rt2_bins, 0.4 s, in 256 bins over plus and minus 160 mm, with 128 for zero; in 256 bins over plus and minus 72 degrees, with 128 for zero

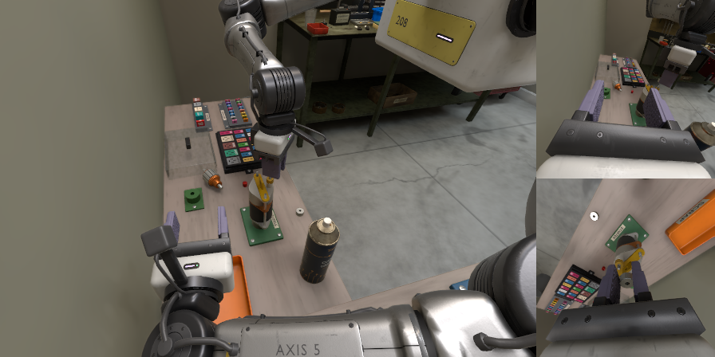R 406 65 222, 0 1 -100, 61 79 1, 21. L 572 210 268, -12 -99 0, -99 12 0, 62. Base. Camera 542 468 591, -21 -69 -69, -96 27 3

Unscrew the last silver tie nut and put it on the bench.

0 97 61 124 127 128 95 255 128 128 128 128 128 128 87 128 128 128
